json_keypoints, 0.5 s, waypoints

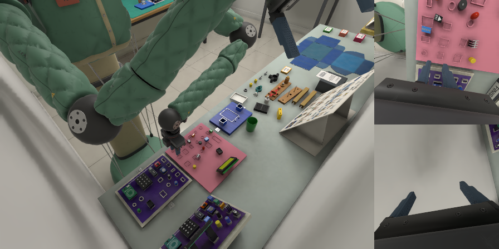R 863 152 1493, 78 -27 -57, -58 4 -81, 110. L 505 61 851, 0 0 -100, 100 5 0, 28. Camera 982 -190 1649, -53 37 -76, 62 78 -6
{"right": {"points": [769.8, 183.8, 1561.3, 900.7, 148.7, 1545.6, 825.1, 154.4, 1440.1]}, "left": {"points": [504.2, 61.4, 971.5, 528.8, 62.4, 851.6, 480.5, 60.2, 851.4]}}

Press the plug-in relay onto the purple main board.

{"right": {"points": [769.7, 182.4, 1561.1, 900.6, 147.3, 1545.3, 825.0, 153.1, 1439.8]}, "left": {"points": [528.5, 225.6, 962.1, 552.9, 225.2, 842.1, 504.6, 227.0, 842.0]}}
